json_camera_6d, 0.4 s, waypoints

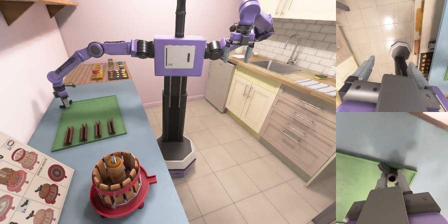R -746 -52 1109, -2 83 56, -75 -38 54, 31. L 341 -261 760, -2 83 56, -100 0 -3, 94. Base. Camera 1468, 2 -83 -56
{"right": {"position": [-0.746, -0.052, 1.109], "rotation": [-0.663, 0.407, -0.628, -0.748, -0.383, 0.542], "gripper": 0.031}, "left": {"position": [0.341, -0.261, 0.760], "rotation": [0.023, 0.558, -0.830, -1.000, -0.003, -0.030], "gripper": 0.094}, "base": [0.000, 0.000, 0.000]}

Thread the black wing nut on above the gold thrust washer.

{"right": {"position": [-0.746, -0.074, 1.094], "rotation": [-0.663, 0.406, -0.628, -0.748, -0.383, 0.542], "gripper": 0.021}, "left": {"position": [0.341, -0.261, 0.760], "rotation": [0.023, 0.557, -0.830, -1.000, -0.003, -0.030], "gripper": 0.094}, "base": [0.000, 0.000, 0.000]}
